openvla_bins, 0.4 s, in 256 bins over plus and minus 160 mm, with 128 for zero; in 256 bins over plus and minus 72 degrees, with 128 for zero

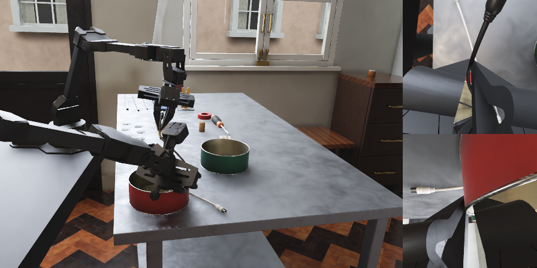R -40 131 839, 38 47 80, -87 -11 48, 4. L -114 -20 972, -23 89 39, 97 16 19, 4. Camera 447, 4 -95 -32

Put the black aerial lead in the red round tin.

128 128 128 128 128 128 0 95 164 122 132 100 135 0
